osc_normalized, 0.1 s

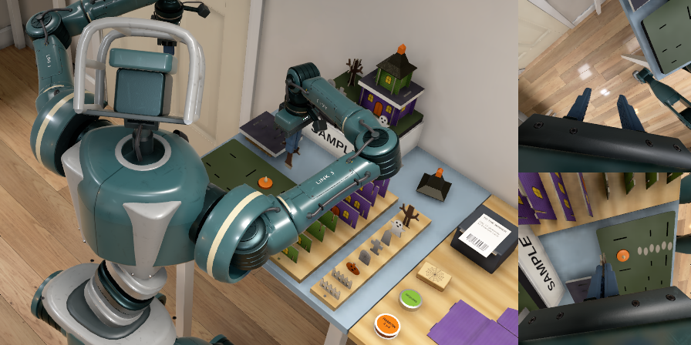R 473 -72 124, -1 0 -100, -99 14 1, 3. L 470 314 198, 0 -1 -100, -82 -57 1, 48. Base. Camera -681 -666 1320, 61 36 -71, 58 -81 9

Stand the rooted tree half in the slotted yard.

[-0.017, 0.149, -0.023, 0.000, 0.000, 0.000, 1.00, 0.000, 0.000, 0.000, 0.000, 0.000, 0.000, 0.13, 0.000, 0.000, 0.000]
